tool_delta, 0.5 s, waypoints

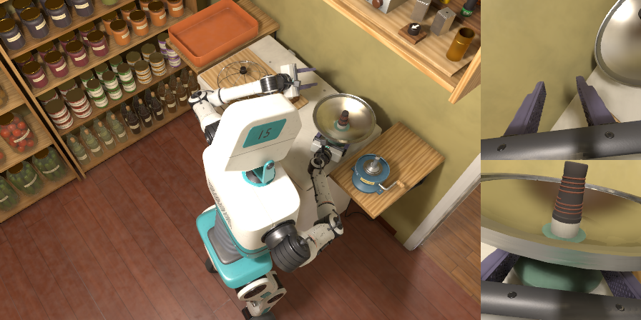R 406 1553 1113, 50 21 84, 86 -1 -51, 110. L 278 1358 1251, 74 42 52, 13 67 -73, 50. Base. Camera 1582, -2 85 53, 100 2 0

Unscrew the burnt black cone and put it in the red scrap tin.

R491502501500498501499 L557501538470480551500 B500500500
